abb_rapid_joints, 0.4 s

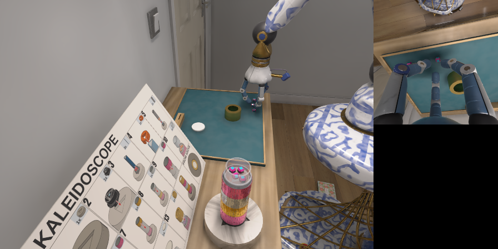R joints -2 19 5 126 -3 35 -62, 417 43 871, 0 0 -100, 32 95 0, 24, tips 0 -20 146, 18 10 147, -18 10 146. Torso joints 498. Base. Camera 158 806 1364, 49 -63 -61, -81 -58 -5
MoveAbsJ [-2.2,18.7,5.3,126.1,-2.9,35.1,-61.9], vmax, fine, tool0;
g_MoveTo 24.4;
Set_thumb [0.0,-20.1,146.4];
Set_index [17.7,10.2,146.8];
Set_middle [-17.6,9.8,146.4];
Set_torso [498.3];
Set_base [0.0,0.0,0.0];

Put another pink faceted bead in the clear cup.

MoveAbsJ [-3.1,20.4,5.2,127.1,-3.5,32.5,-60.5], vmax, fine, tool0;
g_MoveTo 24.5;
Set_thumb [0.0,-19.5,146.4];
Set_index [17.7,10.3,146.8];
Set_middle [-17.1,9.9,146.4];
Set_base [0.0,0.1,0.0];
